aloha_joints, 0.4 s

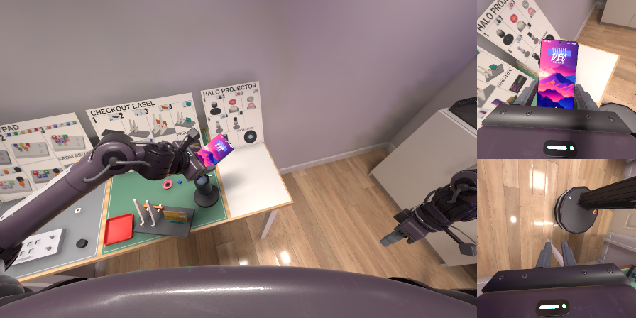R joints 2 97 -40 98 -61 19 67, 258 -471 128, -20 28 -94, -43 83 34, 20. L joints 28 54 -39 126 -56 -39 -112, 484 111 255, 57 -35 -74, -73 -64 -25, 75. Torso joints 851. Base. Head 0 54. Camera 128 -2 752, 58 0 -81, 0 -100 0
[0.495, 0.939, -0.684, 2.204, -0.983, -0.689, -1.955, 0.68, 0.032, 1.692, -0.697, 1.717, -1.072, 0.337, 1.162, 0.18, 0.851, 0.000, 0.000, 0.000, -0.002, 0.948]

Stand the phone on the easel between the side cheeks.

[0.014, 1.410, -0.646, 2.434, -0.105, -0.637, -2.224, 0.59, 0.032, 1.684, -0.691, 1.709, -1.083, 0.333, 1.157, 0.18, 0.852, 0.000, 0.000, 0.000, -0.003, 0.948]
